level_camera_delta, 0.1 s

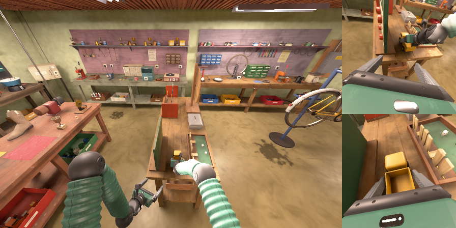R 60 921 599, 3 69 72, 100 0 -5, 88. L -111 795 341, 34 57 74, 91 -1 -41, 105. Base. Head 0 35. Camera 1860, 0 58 82, 100 0 0

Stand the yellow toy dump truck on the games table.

R499502500500500500492 L500500500 B500500500
